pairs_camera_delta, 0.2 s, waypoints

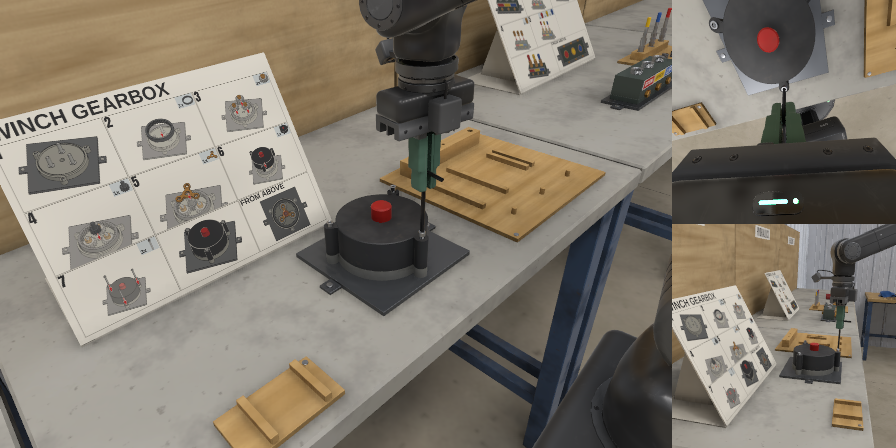R 112 -57 640, 7 85 53, 86 -32 39, 4. Camera 464, -6 -83 -55

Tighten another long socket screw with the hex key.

position x=+0 y=+2 z=+3 rotation rx=-0.1 ry=+0.2 rz=+0.1 grip=-4
